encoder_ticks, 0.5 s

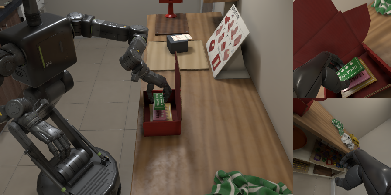R joints -3 64 4 135 37 -66 29, 415 -339 955, 28 -13 -95, 95 18 25, 39, tips 15 20 125, 21 74 125, 4 74 125, -13 74 122, -28 76 109. L joints 82 22 -79 89 43 -100 92, 570 105 970, 1 1 -100, -84 -53 -2, 40, tips 15 -20 125, 21 -74 126, 4 -75 125, -13 -72 121, -27 -71 109. Torso joints 300. Base. Camera 1133 -802 1746, -46 67 -58, 84 54 -5
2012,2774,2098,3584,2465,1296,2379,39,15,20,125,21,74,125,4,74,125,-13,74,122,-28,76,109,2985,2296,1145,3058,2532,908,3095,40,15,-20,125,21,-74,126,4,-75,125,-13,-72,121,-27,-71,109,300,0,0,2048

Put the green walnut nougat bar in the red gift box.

2013,2774,2098,3584,2465,1296,2379,38,15,20,125,21,74,125,4,74,126,-13,75,122,-28,76,109,2928,2293,1122,3037,2482,959,3113,25,17,-39,121,21,-63,124,4,-67,123,-13,-71,122,-27,-72,109,300,0,0,2048
